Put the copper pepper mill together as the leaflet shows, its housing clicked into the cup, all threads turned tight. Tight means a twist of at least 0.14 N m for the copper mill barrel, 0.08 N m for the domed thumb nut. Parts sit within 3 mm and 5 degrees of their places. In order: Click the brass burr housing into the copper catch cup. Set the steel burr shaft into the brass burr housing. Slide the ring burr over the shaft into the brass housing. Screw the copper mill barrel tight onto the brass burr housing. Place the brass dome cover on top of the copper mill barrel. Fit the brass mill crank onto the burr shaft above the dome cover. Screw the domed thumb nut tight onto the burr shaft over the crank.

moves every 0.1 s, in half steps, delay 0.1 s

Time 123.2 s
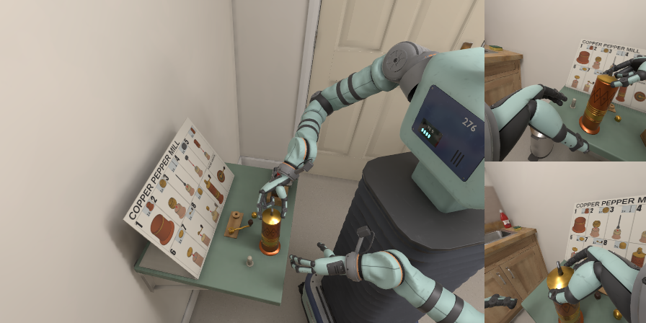C545 R521668367504562421400503498030t513513604i512573606m505538553e572647470 L542682346462557573589500546076t512505605i520417605m505416605e638659278

Rt500499500i500501500
Rt500499500i500501500
Rt500498500i500502500
Rt500498500i500502500
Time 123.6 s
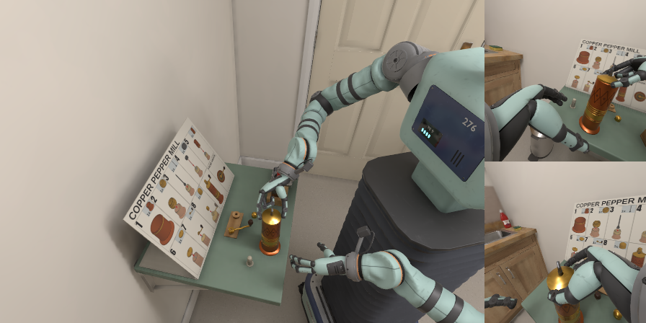C545 R521668367504562421400503498033t512511605i512575606m505538553e572647470 L542682346462557573589500546076t512505605i520417605m505416605e638659278

Rt500492500i500506500m500500501
Rt500488500i500508500m500499505
Ri500506500m500500505
Ri500501500m500500505
R503494510t500508500i500494500m500500506
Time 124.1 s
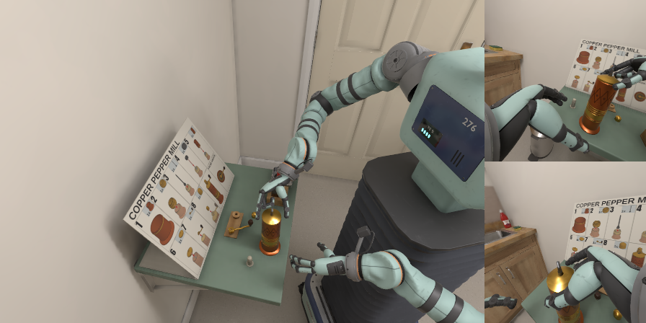C545 R521668367504562421400503498047t512501605i512583606m505537557e572647470 L542682346462557573589500546076t512505605i520417605m505416605e638659278

R502488526t500511500i500490500e500480526
R495486537502498500500
R487494537504494504500t500509499
R480502530507486509500t500508500i500496499
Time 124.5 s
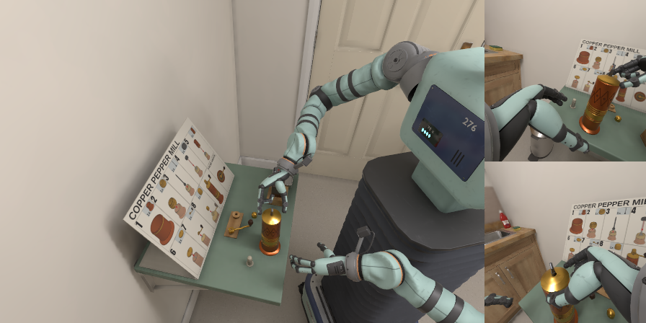C545 R520667372504562422400503497034t512508605i512573607m505537562e572643474 L542681346462557573589500546076t512505605i520417605m505416605e638659278

R477506518511478515500t500502500i500492499
R477508510514472519500t500502500i500490500
R478510506514472519500t500502500i500496500
R480508504514472519500t501500500i500499500
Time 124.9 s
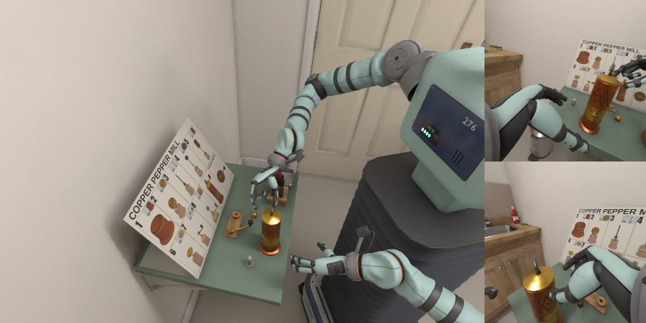C545 R515669376509568428402493482026t512513605i512566605m505537563e566634479 L542682346462557573589500546076t512505605i520417605m505416605e638659278

R482508503514472519500t501506499i501495499m500500499
R486508501513474517500t500501500i500498500m500499500
R486508501513474517500t500503500i500496500
R486506499514472519500t500499500i500501500
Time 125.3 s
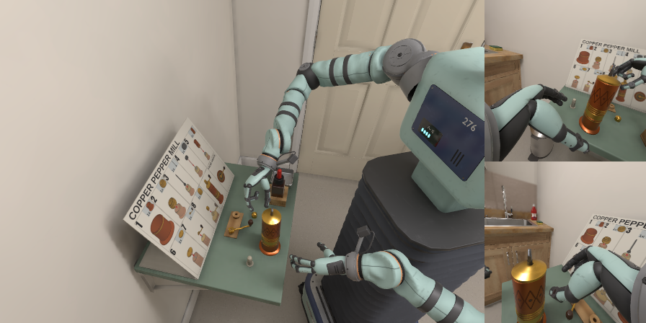C545 R511672377513577437409483461020t513517604i513562605m505537562e558623478 L542681346462557573589500546076t512505605i520417605m505416605e638659278

R486506499514472519500
R486508499514474519500t500499500i500501500m500501500
R488508499514474519500
R488506497513472517500
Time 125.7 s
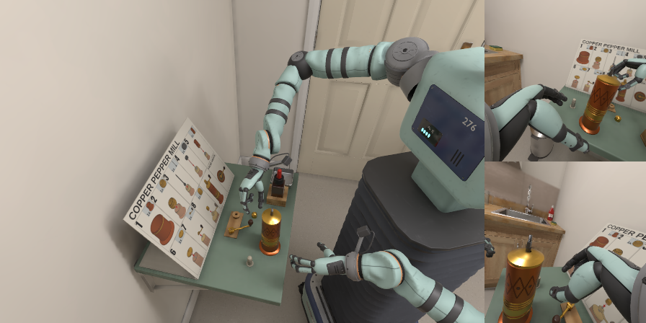C545 R507674378513585448423476441020t513516604i513563605m506536563e549610472 L542682346462557573589500546076t512505605i520417605m505416605e638659278

R488506497513472517500
R488506499516474519500
R490508499516474519500
R490508499514472519500
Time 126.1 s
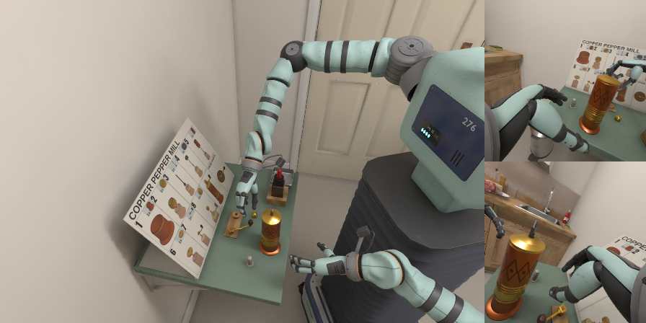C545 R504677378510591459440473424021t513516604i513563605m506537563e542598462 L542682346462557573589500546076t512505605i520417605m505416605e638659279

R490508501514472519500
R488508501514474519500
R488508499513474517500
R490508499515472517500
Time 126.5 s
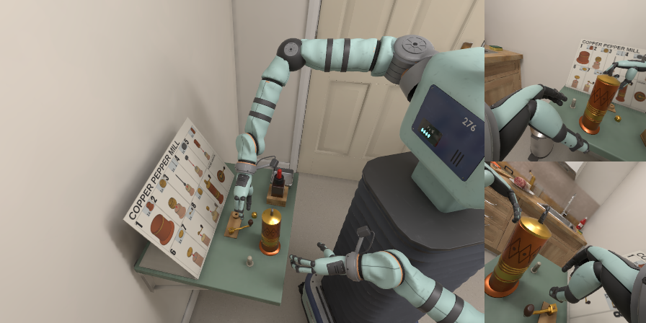C545 R501679378504595470461474411021t513516604i513563605m506537563e539593453 L542682346462557573589500546076t512505605i520417605m505416605e638659278

R490508499516472519500
R488510499514474519500
R488512499514474519500
R488512499514474519500
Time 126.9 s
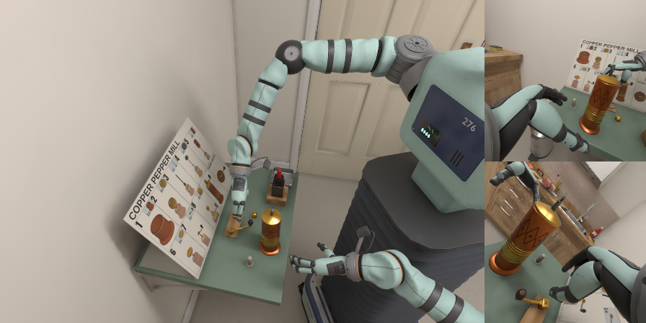C545 R497682378496598481484481403021t513516604i513563605m506537563e537591444 L542682346462557573589500546076t512505605i520417605m505416605e638659278

R488512499514474519500
R486514499514472519500
R486516501514472519500
R486522501511476517500
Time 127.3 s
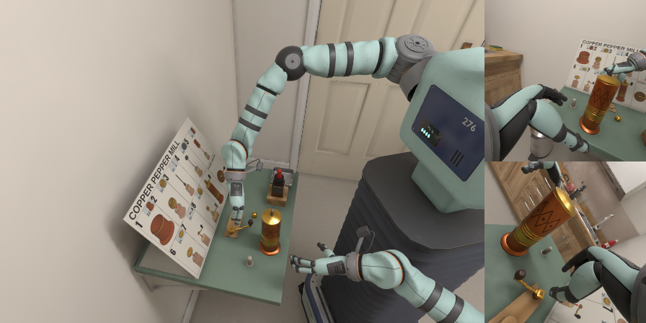C545 R494686378485598489507490401021t513516604i513563605m506537563e536593437 L542681346462557573589500546076t512505605i520417605m505416605e638659278

R486528501509480515500
R488532501507486511500
R496532502504494506500e506540494
R500522502e504532502
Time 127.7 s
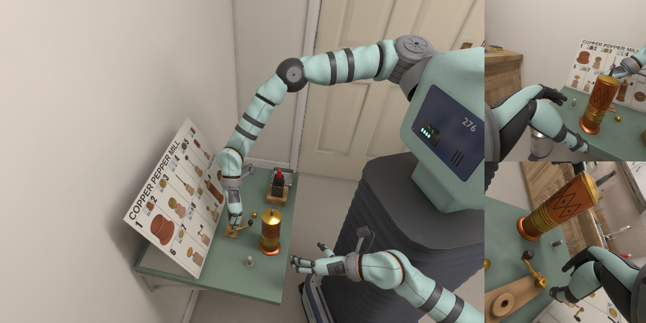C545 R490692379476597493523499403021t513516604i513563605m506537563e536599432 L542682346462557573589500546076t512505605i520417605m505416605e638659278

R502508502
hold
R502496500
hold
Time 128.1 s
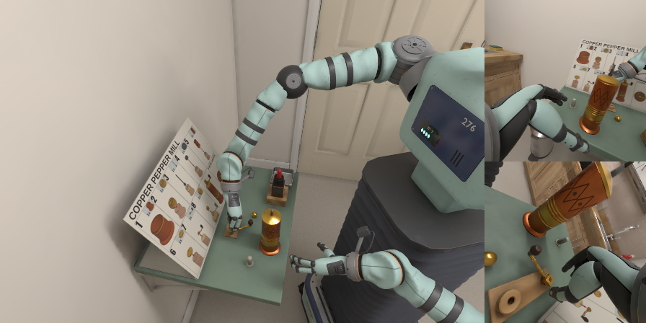C545 R490696379475597494524500403021t513516604i513563605m506537563e537603432 L542682346462557573589500546076t512505605i520417605m505416605e638659278

hold
Rt500499500i500501500
Rt500494501i501508501m499500509
Rt500487501i503516501m498509527
Rt500479500i506522499m499534540
Rt501482499i505519498m500547534
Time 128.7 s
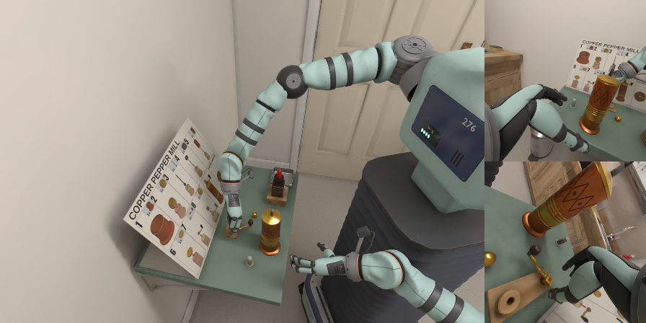C545 R490696379475597494524500403026t513513605i513567606m505536567e537603432 L542682346462557573589500546076t512505605i520417605m505416605e638659278

Rt500487499i505512498
Rt500492498m502523503
Rm501513500
Rt500497499m501508499
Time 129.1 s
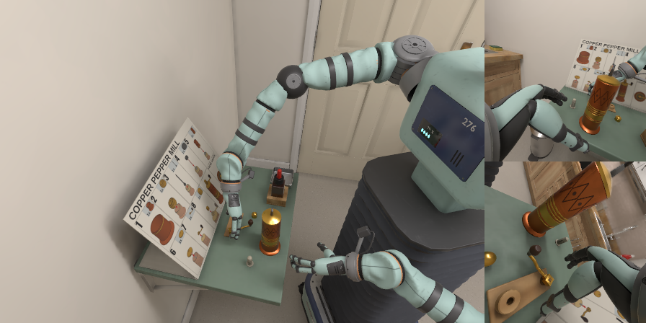C545 R490696379475597494524500403081t513492604i520589604m505582606e537603432 L542682346462557573589500546076t512505605i520417605m505416605e638659278

hold
Rt500505501i500499501m500499500
R502506500t500511501i500493501m500492500
R502516500500498500500t500516501i500488501m500488500
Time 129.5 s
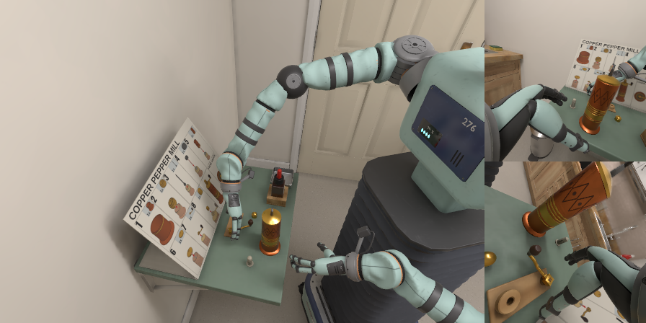C545 R490696379475597494524500403081t513490603i520589604m506589605e537603432 L542682346462557573589500546076t512505605i520417605m505416605e638659278

R502522502t500513500i500487500m500488500
R502524502t500511500i500489500m500488500
R502520500500500502500t500512500i500489500m500488500
R502514502t500507500i500488500m500488500
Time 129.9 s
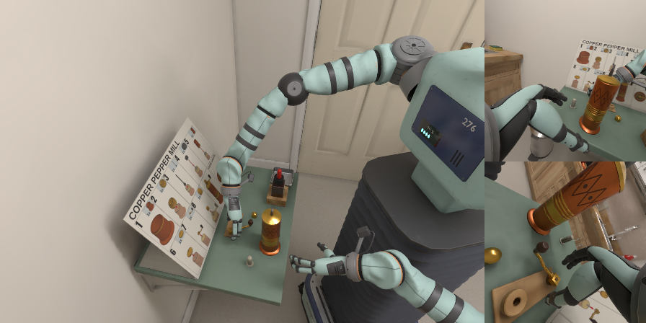C545 R490701379475597494525500403056t513506605i520574605m505576605e538608430 L542682346462557573589500546076t512505605i520417605m505416605e638659278

R502506502t500506500i500495500m500495500
Rt500503500i500495500m500495500
Ri500499500m500499500
Rt500499500
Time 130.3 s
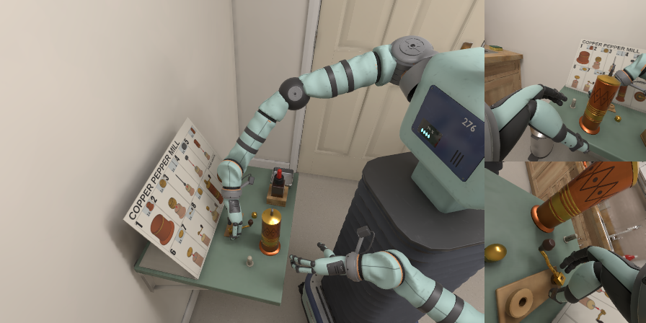C545 R490703379475597494525500403039t513514605i520565605m505566605e539611430 L542681346462557573589500546076t512505605i520417605m505416605e638659278

Rt500501500i500498500m500499500
hold
Rt500505500i500495500m500495500
Rt500505500i500495500m500495500
Rt500505500i500494500m500495500
Rt500505500i500494500m500495500
Rt500504500i500494500m500495500
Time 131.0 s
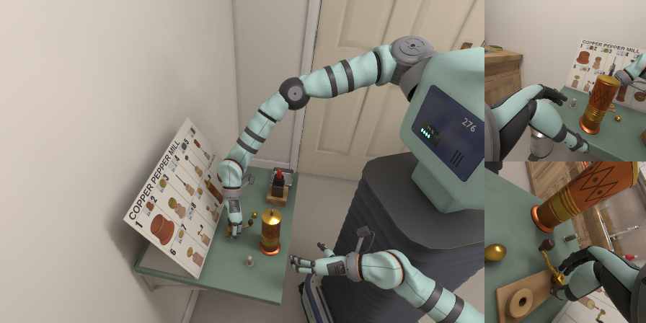C545 R490703379475597494525500403027t513519605i520558605m505560605e539611430 L542682346462557573589500546076t512505605i520417605m505416605e638659278

Rt500505500i500494500m500495500
Rt500505500i500494500m500495500
Rt500505500i500499500m500495500
Rt500505500m500495500
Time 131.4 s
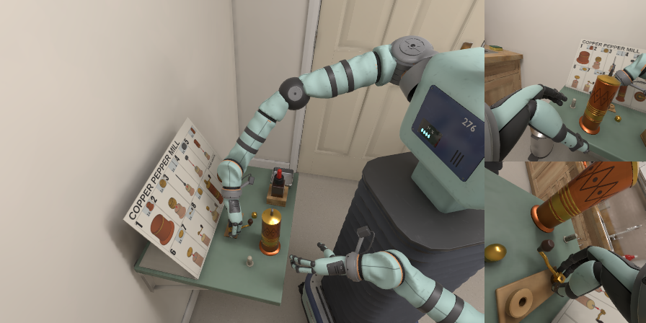C545 R490703379475597494525500403016t513524605i520552606m505554605e539611430 L542682346462557573589500546076t512505605i520417605m505416605e638659278

Rt500502499i500497499m500499499
Rt500509497i499492498m500496498
Rt501515494i498489496m499493496
Rt501519493i498488496m499490496
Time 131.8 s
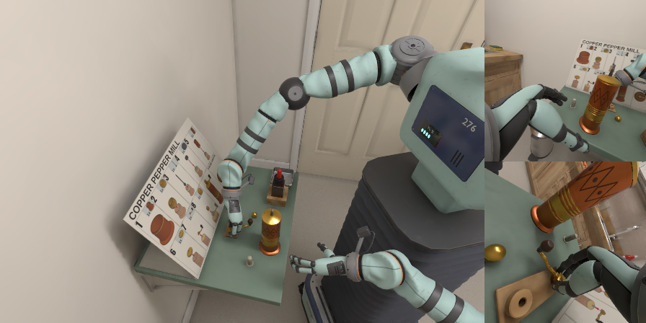C545 R490703379475597494525500403013t513527605i521552606m506553605e539611430 L542682346462557573589500546076t512505605i520417605m505416605e638659278

hold
hold
R502482502
R502464502
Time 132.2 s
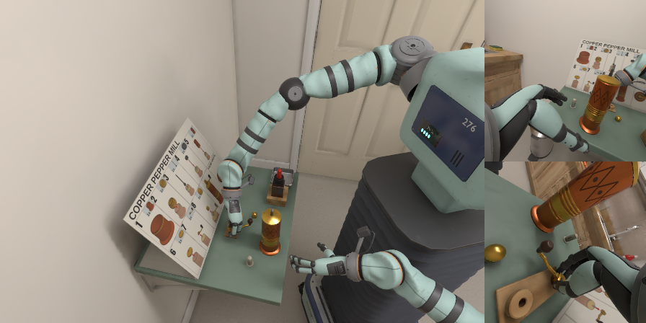C545 R490703379475597494525500403011t513528604i521550605m505552605e539611430 L542681346462557573589500546076t512505605i520417605m505416605e638659278

R502446502500506498500
R504432500500514498500
R506416500498524498500
R508406497498530496500
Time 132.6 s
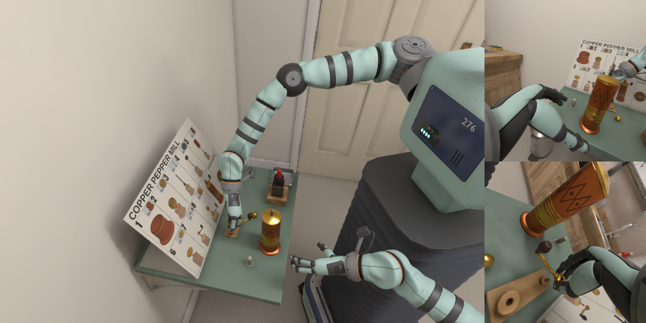C545 R490693379475597495519500402011t512527604i521550605m505551605e536599433 L542682346462557573589500546076t512505605i520417605m505416605e638659278

R510408497498534494500
R508414497498534494500
R506420498500534494500
R506424496500534496500
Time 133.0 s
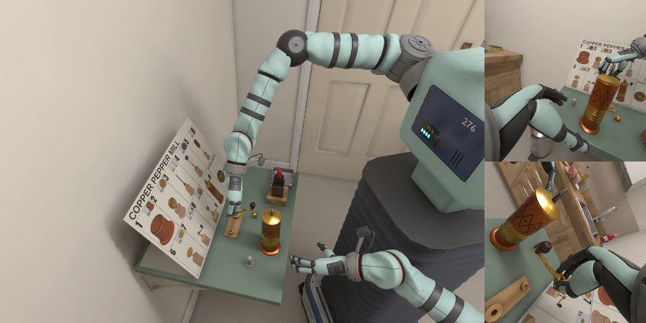C545 R491674378477597499494498400011t512527604i521550605m505551605e537579438 L542682346462557573589500546076t512505605i520417605m505416605e638659278

R510426495498536496500
R516428495498536494500t503518493
R529434490500534494500
R543442483500534496500
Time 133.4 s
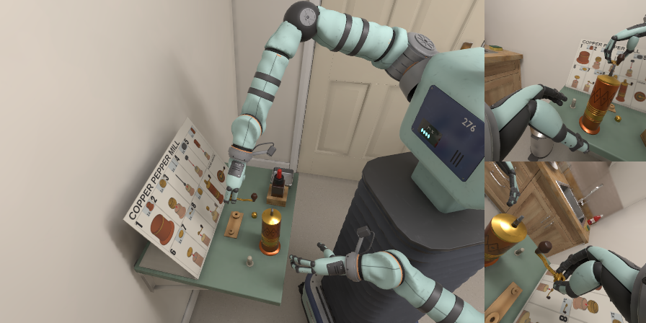C545 R493658377481598504467497405011t512527604i521550605m505551605e541563436 L542682346462557573589500546076t512505605i520417605m505416605e638659278

R558460477498534496500
R570478472498534496500
R572490472500530496500
R568496475500526496500
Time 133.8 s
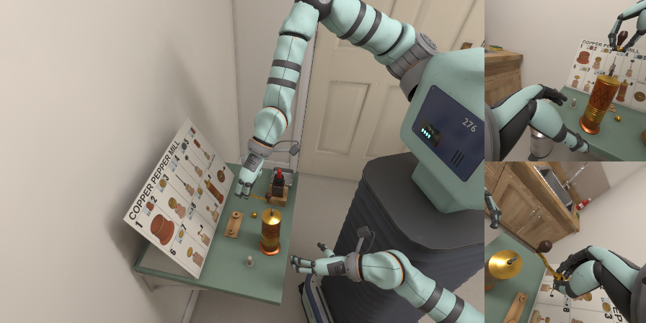C545 R505649372485599507444497417011t513527604i521550605m505551605e546552433 L542681346462557573589500546076t512505605i520417605m505416605e638659278

R559496479500520496500
R547500482500514498500
R533510487500510498500
R520522494
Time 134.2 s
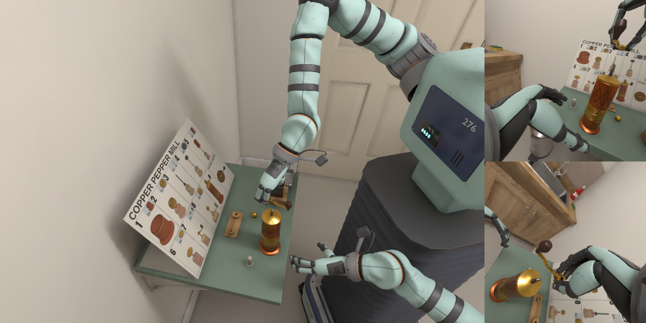C545 R517649367489599509431499428011t513527604i521550605m505551605e547550428 L542682346462557573589500546076t512505605i520417605m505416605e638659278

R510526499
R502522502498500500500
R500512502
R502502502
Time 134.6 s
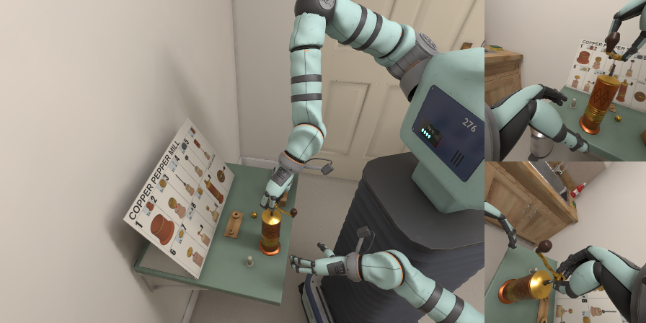C545 R520655366490599509430499429011t513527604i521550605m505551605e544555427 L542682346462557573589500546076t512505605i520417605m505416605e638659278

hold
hold
hold
hold
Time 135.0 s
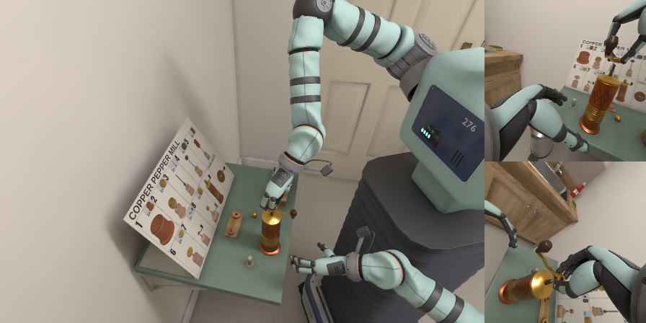C545 R520655366490599509430499429011t513527604i521550605m505551605e544556427 L542681346462557573589500546076t512505605i520417605m505416605e638659278

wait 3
R500498502
hold
hold
R502496502
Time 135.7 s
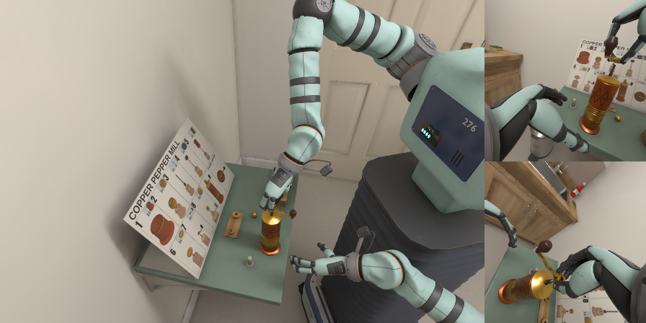C545 R520655366490599509430499429011t513527604i521550605m505551605e544556427 L542682346462557573589500546076t512505605i520417605m505416605e638659278

hold
R502498502500502502500
R504500502498504504500
R504502500
R502502500
R502502502
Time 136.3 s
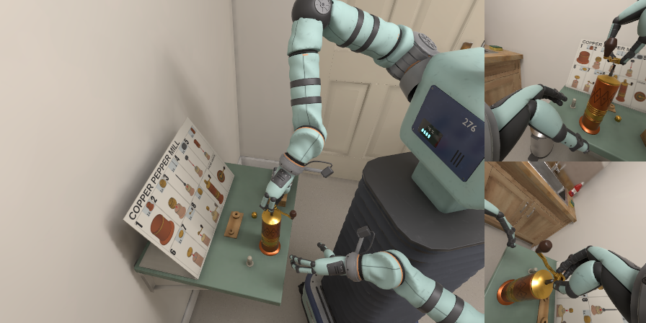C545 R520656366488599508428497430011t513527604i521550605m505551605e543557428 L542682346462557573589500546076t512505605i520417605m505416605e638659278

R502504502
R502504502
R502504502i497488496m500492496
R502504502
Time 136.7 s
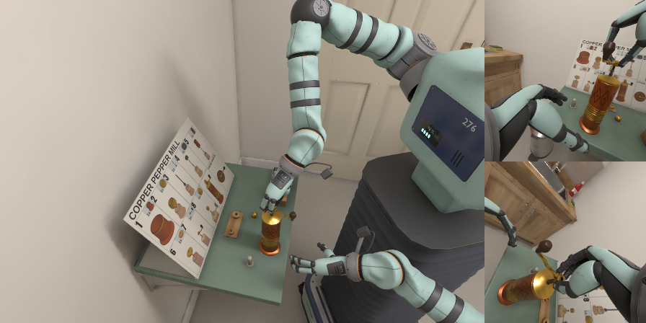C545 R520657366488599508428497430011t513527604i521550605m505551605e543558428 L542682346462557573589500546076t512505605i520417605m505416605e638659278

R502504502
R502504502
R502504500
R502504500
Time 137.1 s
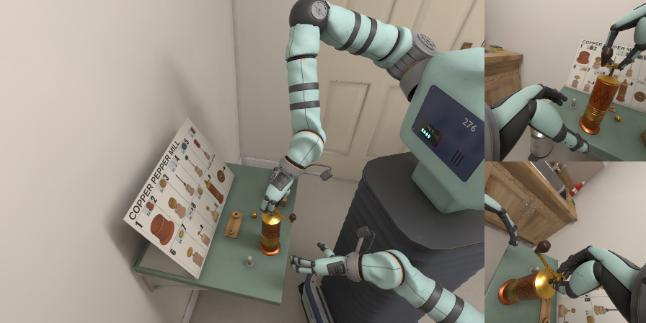C545 R520659366488599508428497430011t513527604i520550606m505551605e542560428 L542682346462557573589500546076t512505605i520417605m505416605e638659278

R502502502
R502500502
hold
R502498502
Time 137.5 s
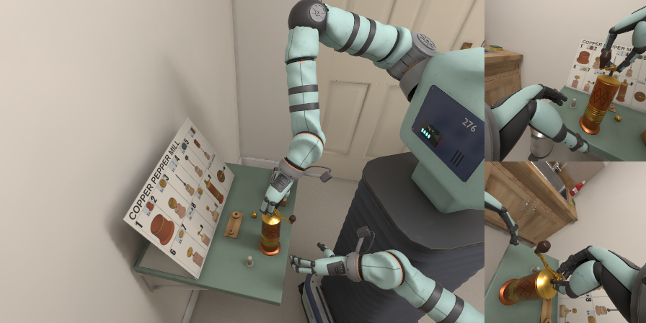C545 R520660366488599508428497430011t513527604i520550606m505551605e542561427 L542682346462557573589500546076t512505605i520417605m505416605e638659278

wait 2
R502500502
R502504502
R502506502
R502504502
